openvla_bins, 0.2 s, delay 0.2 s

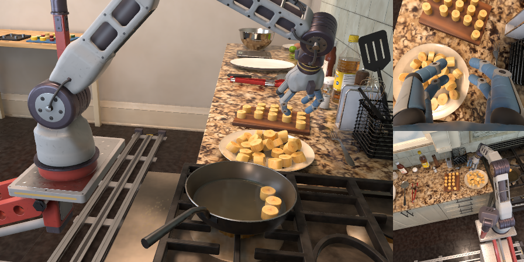R 286 -73 1042, 2 59 80, 99 -10 5, 40, tips 18 -28 147, 18 28 147, -18 28 146, -18 -28 146. Base. Camera 1398, 3 -92 -40

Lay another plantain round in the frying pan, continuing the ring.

142 124 162 127 132 137 82 128 128 128 128 128 128 128 128 128 128 128 128 128 128 128
